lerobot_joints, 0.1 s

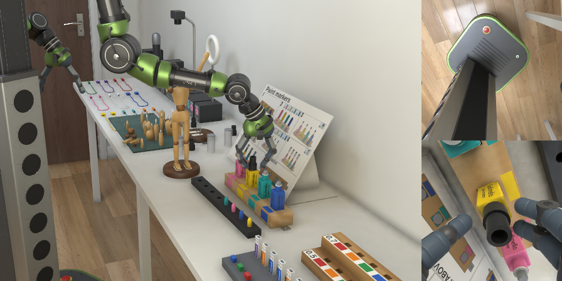R joints 59 3 77 7 -45 168, 313 -598 115, -4 5 -100, -63 78 7, 38, tips 0 -28 145, 12 28 147, -12 27 146. L joints -2 -43 132 34 -67 119, 235 159 244, 0 0 -100, 57 -82 0, 126, tips 0 75 145, 12 -74 147, -12 -74 147. Torso joints 829. Base. Camera -928 -1288 697, 78 53 -34, 57 -82 1
{"right_j1.pos": 59.4, "right_j2.pos": 2.9, "right_j3.pos": 77.4, "right_j4.pos": 7.1, "right_j5.pos": -44.7, "right_j6.pos": 168.4, "right_grip.pos": 30, "right_thumb_x.pos": 0.0, "right_thumb_y.pos": -27.8, "right_thumb_z.pos": 145.4, "right_index_x.pos": 11.5, "right_index_y.pos": 27.9, "right_index_z.pos": 146.5, "right_middle_x.pos": -11.5, "right_middle_y.pos": 27.3, "right_middle_z.pos": 146.5, "left_j1.pos": -1.6, "left_j2.pos": -42.7, "left_j3.pos": 132.0, "left_j4.pos": 34.0, "left_j5.pos": -67.0, "left_j6.pos": 119.1, "left_grip.pos": 100, "left_thumb_x.pos": 0.0, "left_thumb_y.pos": 75.2, "left_thumb_z.pos": 145.4, "left_index_x.pos": 11.5, "left_index_y.pos": -74.1, "left_index_z.pos": 146.5, "left_middle_x.pos": -11.5, "left_middle_y.pos": -74.1, "left_middle_z.pos": 146.5, "t1.pos": 828.6, "forward.pos": 0.0, "left.pos": 0.0, "turn_left.pos": 0.0}

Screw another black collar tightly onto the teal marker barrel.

{"right_j1.pos": 59.4, "right_j2.pos": 2.7, "right_j3.pos": 78.3, "right_j4.pos": 7.0, "right_j5.pos": -45.4, "right_j6.pos": 168.5, "right_grip.pos": 30, "right_thumb_x.pos": 0.0, "right_thumb_y.pos": -27.7, "right_thumb_z.pos": 145.4, "right_index_x.pos": 11.5, "right_index_y.pos": 27.8, "right_index_z.pos": 146.7, "right_middle_x.pos": -11.5, "right_middle_y.pos": 27.5, "right_middle_z.pos": 146.9, "left_j1.pos": -1.6, "left_j2.pos": -42.7, "left_j3.pos": 132.0, "left_j4.pos": 34.0, "left_j5.pos": -67.0, "left_j6.pos": 119.1, "left_grip.pos": 100, "left_thumb_x.pos": 0.0, "left_thumb_y.pos": 75.2, "left_thumb_z.pos": 145.4, "left_index_x.pos": 11.5, "left_index_y.pos": -74.1, "left_index_z.pos": 146.5, "left_middle_x.pos": -11.5, "left_middle_y.pos": -74.1, "left_middle_z.pos": 146.5, "t1.pos": 828.6, "forward.pos": -0.1, "left.pos": -0.1, "turn_left.pos": 0.0}
